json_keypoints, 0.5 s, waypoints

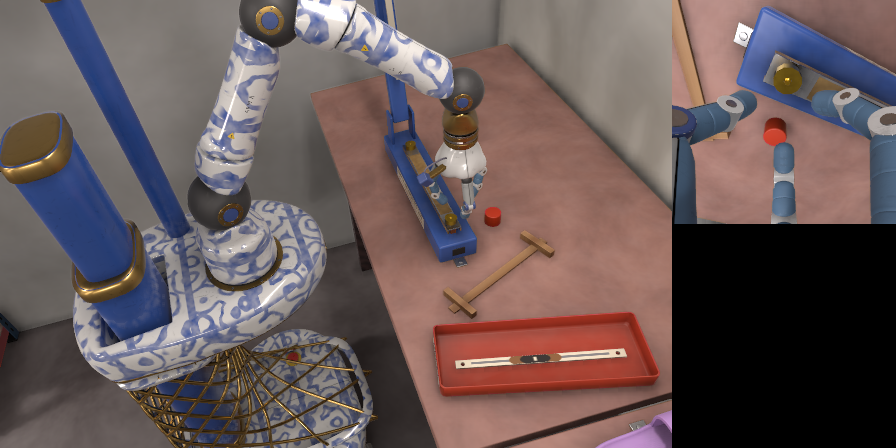R 496 -77 893, 0 0 -100, 17 99 0, 48, tips 0 -32 147, 28 16 147, -27 16 146. Camera 130 -788 1662, 11 70 -71, 94 -30 -15
{"arm": {"points": [495.8, -77.1, 1013.1, 490.6, -110.1, 893.0, 502.1, -43.3, 893.2], "thumb": [0.0, -31.8, 146.9], "index": [27.6, 16.3, 146.9], "middle": [-27.4, 15.8, 146.2]}}

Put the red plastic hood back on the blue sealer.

{"arm": {"points": [578.6, -60.3, 980.2, 575.5, -93.4, 860.0, 582.5, -25.9, 860.4], "thumb": [0.0, -31.6, 146.9], "index": [27.8, 16.2, 146.5], "middle": [-27.4, 15.6, 146.2]}}
